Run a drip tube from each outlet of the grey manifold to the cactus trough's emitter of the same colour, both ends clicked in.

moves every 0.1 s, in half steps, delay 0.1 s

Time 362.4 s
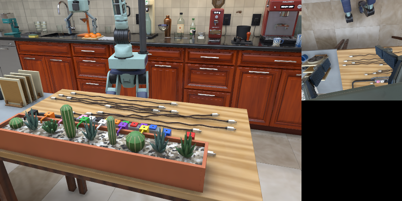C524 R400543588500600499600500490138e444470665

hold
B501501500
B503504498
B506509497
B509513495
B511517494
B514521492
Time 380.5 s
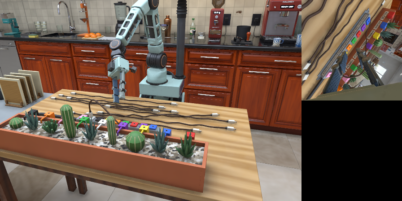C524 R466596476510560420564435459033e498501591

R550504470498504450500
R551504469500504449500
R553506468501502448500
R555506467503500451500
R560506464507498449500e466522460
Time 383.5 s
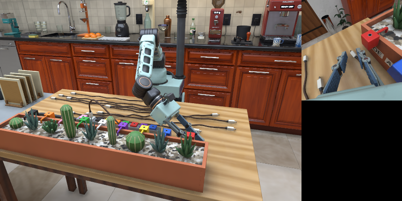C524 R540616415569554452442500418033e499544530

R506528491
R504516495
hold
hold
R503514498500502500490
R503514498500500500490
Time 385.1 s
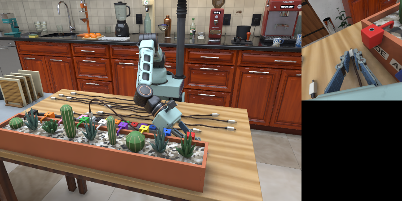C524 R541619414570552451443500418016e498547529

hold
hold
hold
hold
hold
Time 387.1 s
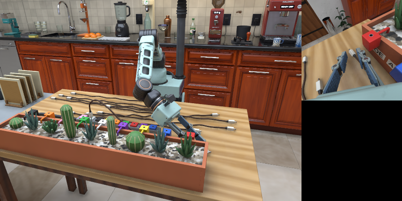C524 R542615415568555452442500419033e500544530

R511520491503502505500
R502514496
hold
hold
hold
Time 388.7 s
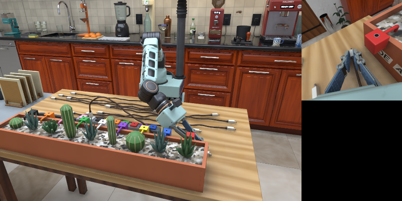C524 R544618414566557452441500419012e502545529

R492442507499496505500
R482420516491488517500
R472420524483480526500
R466430530478476534500
R465440531477474539500e516450537
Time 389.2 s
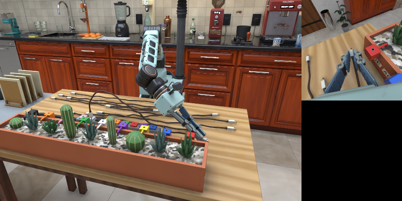C524 R540603417564561453448488415012e503537534

R466446532477474539500e518454538
R464452533480476540500e515456540
R460454534480476540500
R455456534481476542500
R450464533482476544500
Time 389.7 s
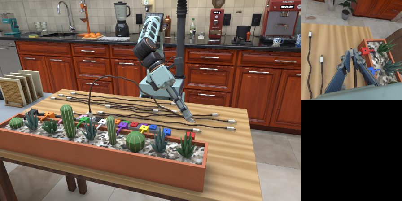C524 R529587426548573451484452413012e506521548

R448468529484476543500
R440474529485476544500
R436478529487476545500
R436484525490476546500
R434488521491476547500
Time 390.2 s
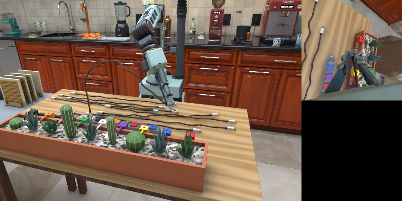C524 R513580434528581448525441423012e507514558

R432492520492476545500
R431494521494476544500
R428496520496474544500
R425498519499474545500
R424500518501472544500
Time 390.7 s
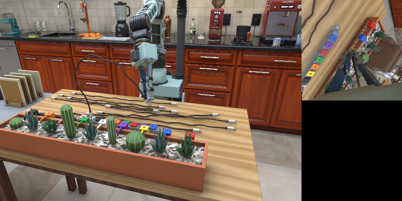C524 R496578439507584446561453436012e507511563

R424500518503470543500
R423500516504470542500
R421504513504468542500
R415512502506470536500
R412518490504474530500
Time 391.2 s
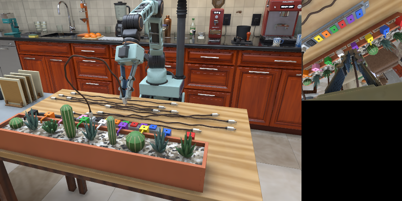C524 R472578443487583446592489461012e504510564

R427524472501484518500
R443528460500494507500
R468526459
R485518467
R493508481498500501500
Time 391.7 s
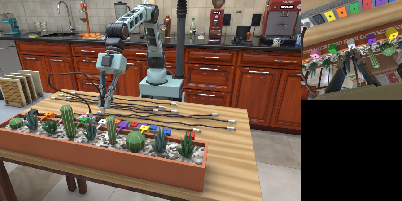C524 R457585435483583446596500470012e498516555

hold
hold
hold
hold
hold
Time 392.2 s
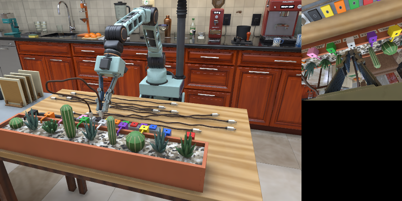C524 R456586433483582446596500471012e497518553

hold
hold
hold
hold
hold
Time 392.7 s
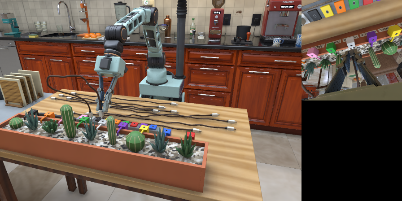C524 R456586433483582446596500470012e497518553

hold
hold
hold
R502504499
R502508499
R502512499
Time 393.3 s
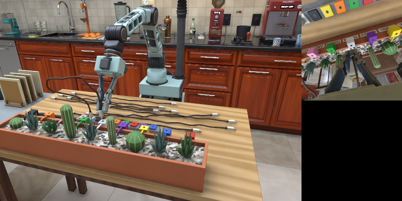C524 R456586433483582446596500470012e497518553

R502512499
R502512499
R502512499
R500508500
hold
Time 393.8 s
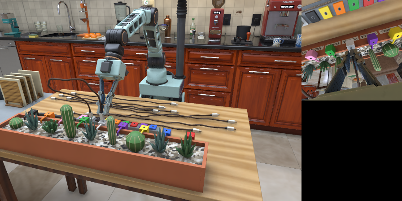C524 R457589432483582446596500470012e497518553

hold
R500518500503500498500
R500532500505500497500
R500548500508498498500
R500566500511500498500
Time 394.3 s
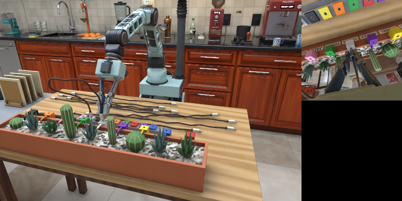C524 R457591433484583446596500471012e497519552

R500560500510500497500
R499568498514500496500
R499570498516500495500
R499566498514500496500
R500544500510500497500
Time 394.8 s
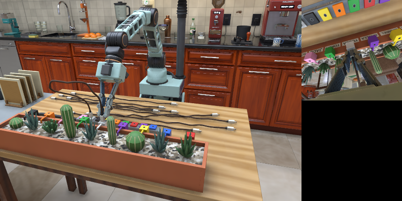C524 R457591433483582445596500471012e497520551

R500522500506500499500
R500506500504500500500
R498496501502500499500
R498492501500500500500
hold
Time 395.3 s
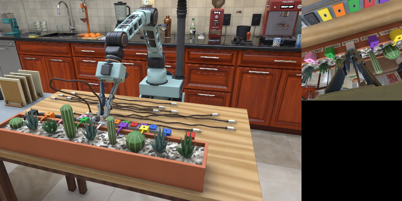C524 R457591433484582446596500471012e497519553

hold
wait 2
R500492500498500501511
hold
hold
R501506502
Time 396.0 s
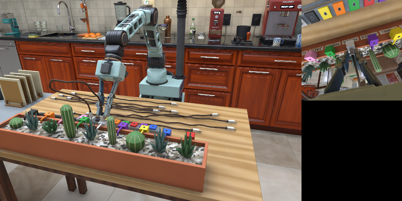C524 R457589433483582445596500471023e497518553

hold
hold
hold
hold
R509492527
R518484557
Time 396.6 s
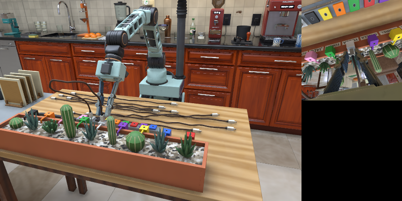C524 R457590433483582445596500471023e497518553

R521472585502498499500
R519474601509494499500
R505476602519480500500
R490484592532468502500
R474494581539462502500
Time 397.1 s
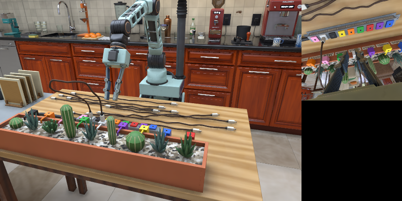C524 R460584457488586451598503480023e500507571

R463502571537460503500
R456508562536460506500
R448512557536460509500
R444516550534460514500
R442520544534460517500
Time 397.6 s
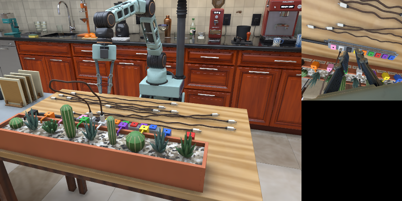C524 R449585475494597479598510519023e493509569

R447520539532462518500
R448520538531464521500
R448518538533464524500
R453518535532466525500e512510477
R455520534533468527500
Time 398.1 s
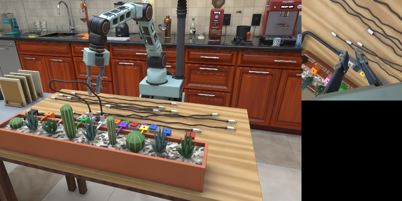C524 R433591486475597506579517559023e490514561

R457518533531468528500
R456520531532468530500
R457522529532470530500
R458528523533472531500
R458532519533472531500
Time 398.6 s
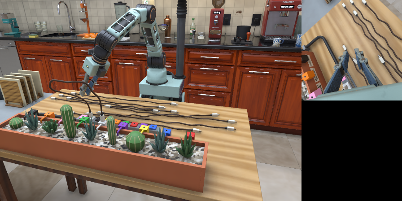C524 R421597494446581521553514583023e495516556

R459536509533472531500
R460540499532476530500
R464548482527480526500
R468550470520486518500
R478542467511492510500
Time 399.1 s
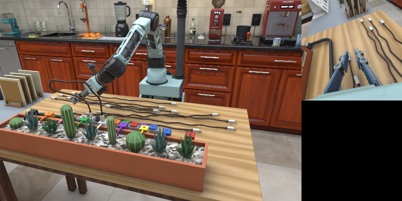C524 R410609492424559526533500594023e498526544

R485530472
R495514484
hold
R500500500
hold
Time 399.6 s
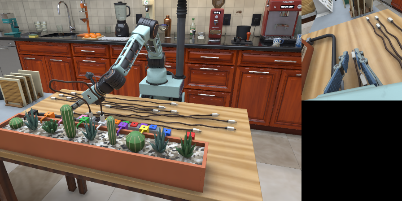C524 R409613488422557526532500595023e497531540

hold
hold
R493514504
R489528509
R491532508
R498524504500498500500
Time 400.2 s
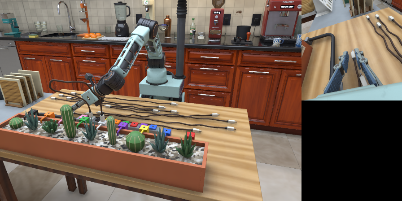C524 R407616489422557526532500595023e496532539

R500514500
hold
hold
R500500500500500500477
hold
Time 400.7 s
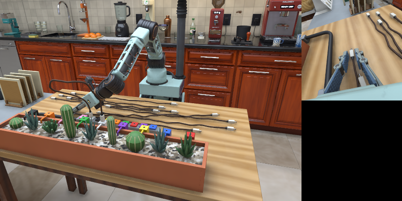C524 R407619490422557525531500595023e496533538

hold
hold
hold
hold
hold
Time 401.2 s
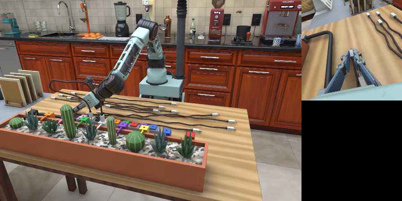C524 R407619490422557525531500595012e496533538

hold
R502474496495504496500
R503450493489508490500
R502446492479516480500
R501456490469522472500
R499462491465526470500
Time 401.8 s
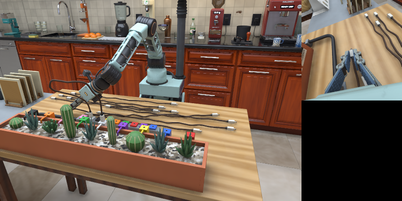C524 R407610488431568525539507592012e491527544

R500466493465526470500
R502470492467528469500
R502472492468528470500
R501474490468530470500
R503474489468532470500
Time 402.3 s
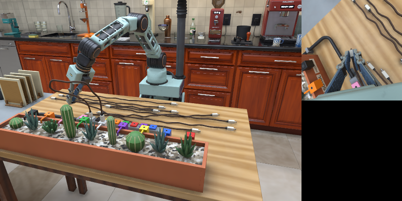C524 R408601486459590514565518574012e480525551

R505478490469534472500
R510482489468534475500
R512486488469534476500
R512488488470534478500
R513490487469536479500
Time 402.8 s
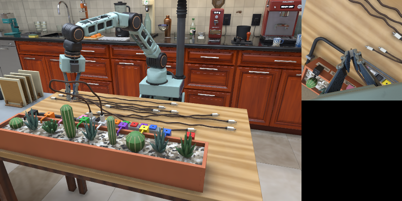C524 R410595483485599495589516544012e473524557

R516492488467540480500
R519494489469540484500
R522496489468540486500
R525498487466540490500
R528500488465538493500
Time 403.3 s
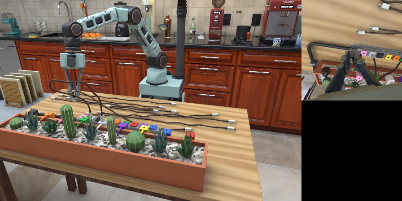C524 R415594479494595469600507504012e477514569

R529504487466538495500
R532508483467536496500
R535516469476526498500
R535526460484516500500
R523534465
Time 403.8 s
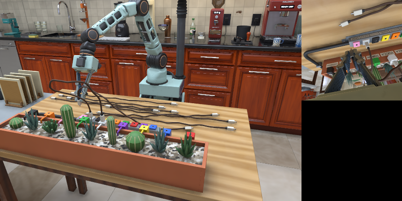C524 R424596473485583447596500473012e485508576

R507532477498502501500
R500520488
hold
hold
hold
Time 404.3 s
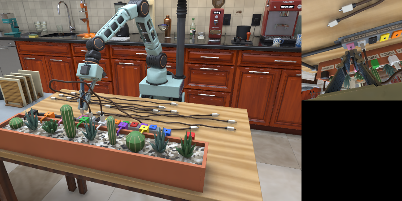C524 R426602469483582446596500470012e485509573

hold
R499504498
R499508498
R500512500
R500512500
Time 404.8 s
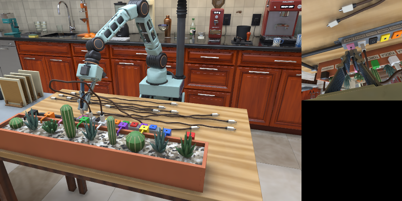C524 R426603469483582446596500471012e484510573

R500506500497500499500
R500504500
hold
hold
R502516499503500498500
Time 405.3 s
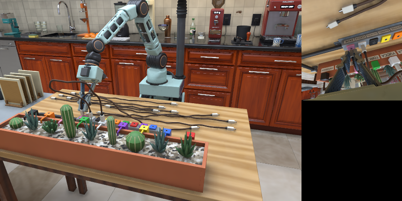C524 R426604469483582445596499471012e483510573

R503528501
R503542501505500497500
R503556501509500495500
R503564501512500493500
R503560501
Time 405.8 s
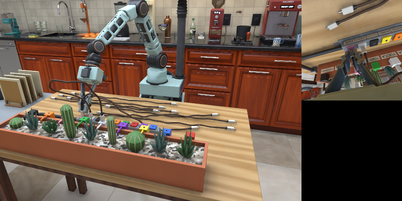C524 R426606469484582445596499470012e482511572

R503558501511500496500
R503554501
R503538501509498495500
R500520500505498497500
R500506500502500499500
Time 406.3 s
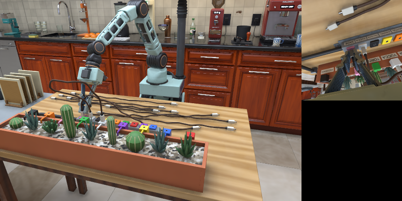C524 R426606469483582445596500470012e483510572

R500498500
R500494500
R500494500500500500500
hold
hold
R500494500500500500511
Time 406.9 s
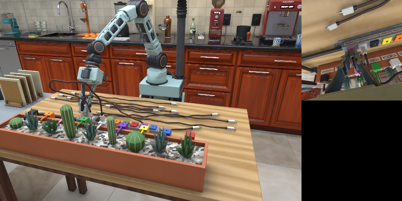C524 R426606469483582445596500470012e483510572

hold
hold
hold
hold
hold
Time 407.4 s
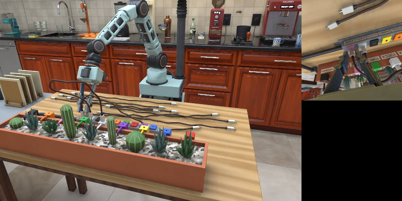C524 R426605469483582445596500470023e483510573

hold
R507480519
R515454540
R525430557501502495500
R536426560506506487500
R552432551510512473500
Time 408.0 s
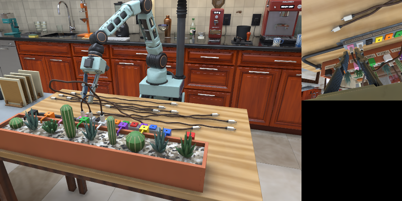C524 R430594478485583446595497469023e488505580

R566446535516516460500
R574466511520518455500
R583484494522518454500
R585502479523518453500
R586510472523518453500
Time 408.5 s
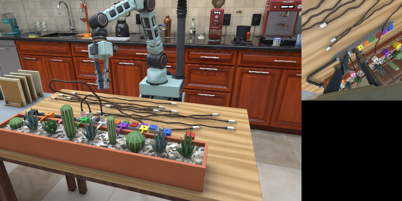C524 R449584483509591460583471453023e493504584

R584516466523516453500
R584518466524514455500
R588522463525516457500
R593522460526516458500
R596522461530516461500
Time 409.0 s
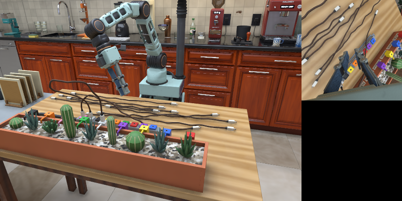C524 R472588475542588478559455432023e486511568

R597522460531516463500
R600522461532516464500
R600524461534518468500
R602524460535520472500
R605522460534520475500
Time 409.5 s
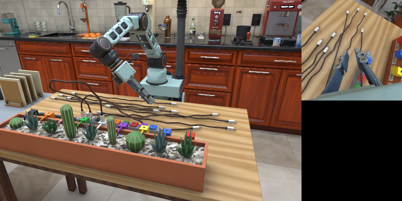C524 R502595463568573497530468410023e484527547

R606526459537522476500
R606530462536524478500
R602534464533524480500
R595538468527520483500
R579546476518514491500
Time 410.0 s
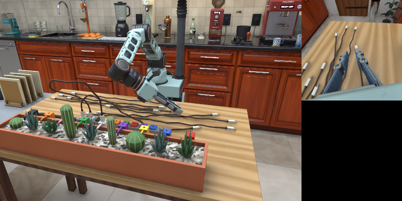C524 R531604454581559504508496400023e490539535

R563548485509510495500
R538540493
R520534498500502500500
R509520499
hold
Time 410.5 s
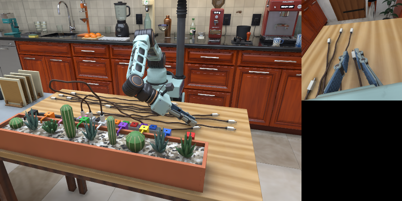C524 R541613452582557503504500400023e493542532

hold
hold
hold
R505512497500500496500
R511524496500500493500
R509528495500500493500
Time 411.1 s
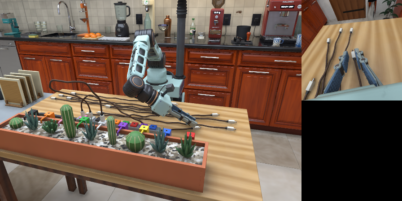C524 R542615452583556503504500400023e493545531

R503520498
R500510500501500497500
hold
R500502500
hold
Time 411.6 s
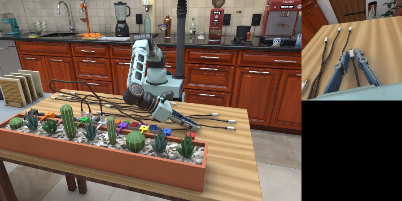C524 R542619451585553503504500400023e492547530

R500502500500500500477
hold
hold
hold
hold
